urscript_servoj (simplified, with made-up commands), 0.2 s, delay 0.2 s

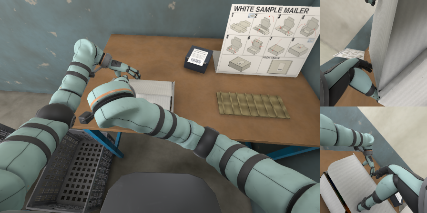R joints 55 -10 -48 110 51 -152 113, 400 125 976, 21 4 -98, 96 17 21, 78, tips 13 -6 105, 17 84 105, 3 85 105. L joints 55 24 -5 53 116 -114 -44, 584 162 853, -1 -28 -96, 3 96 -28, 77, tips 13 6 105, 18 -84 105, 4 -84 106. Torso joints 226. Base. Head 2 50. Camera 144 4 1335, 52 2 -85, 3 -100 0
right: servoj([0.9529, -0.1735, -0.8445, 1.9286, 0.8863, -2.6451, 1.9731])
right: rq_move(9)
right: set_thumb([0.013, -0.006, 0.105])
right: set_index([0.017, 0.084, 0.105])
right: set_middle([0.003, 0.085, 0.105])
left: servoj([0.9667, 0.4227, -0.0823, 0.9237, 2.0242, -1.9852, -0.7607])
left: rq_move(11)
left: set_thumb([0.013, 0.006, 0.105])
left: set_index([0.018, -0.084, 0.105])
left: set_middle([0.004, -0.084, 0.106])
set_torso([0.226])
set_base([0.000, 0.000, 0.0000])
set_head([0.0297, 0.8702])

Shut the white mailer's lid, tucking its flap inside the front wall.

right: servoj([0.9691, -0.1401, -0.8371, 1.9103, 0.9637, -2.6344, 1.9916])
right: rq_move(11)
right: set_thumb([0.013, -0.005, 0.105])
right: set_middle([0.003, 0.084, 0.105])
left: servoj([0.9417, 0.4242, -0.0816, 0.9728, 2.0180, -1.9724, -0.7442])
set_base([0.000, 0.000, 0.0002])
